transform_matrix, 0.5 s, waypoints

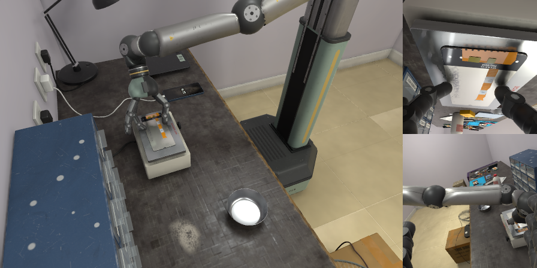R 566 -108 455, -4 99 -13, 96 0 -29, 126, tips 0 -75 145, 23 74 147, 0 74 147, -23 74 147. L 709 238 104, -1 57 -82, -100 -3 -1, 50, tips 0 39 145, 23 -81 143, 0 -29 148, -23 -81 144. Camera 799 899 734, -25 -64 -72, -93 36 0
right matrix: 0.290 0.956 -0.040 0.566 0.140 -0.001 0.990 -0.108 0.947 -0.293 -0.134 0.455; gripper: 0.126; thumb: 0.000 -0.075 0.145; index: 0.023 0.074 0.147; middle: 0.000 0.074 0.147; ring: -0.023 0.074 0.147
left matrix: 0.029 -0.999 -0.012 0.709 -0.822 -0.031 0.569 0.238 -0.569 -0.007 -0.822 0.104; gripper: 0.050; thumb: 0.000 0.039 0.145; index: 0.023 -0.081 0.143; middle: 0.000 -0.029 0.148; ring: -0.023 -0.081 0.144

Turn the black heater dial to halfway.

right matrix: 0.289 0.957 -0.040 0.566 0.141 -0.001 0.990 -0.108 0.947 -0.291 -0.135 0.455
left matrix: 0.030 -0.999 -0.012 0.709 -0.822 -0.031 0.568 0.238 -0.568 -0.007 -0.823 0.104; gripper: 0.068; thumb: 0.000 0.043 0.145; index: 0.023 -0.102 0.129; middle: 0.000 -0.042 0.147; ring: -0.023 -0.102 0.130
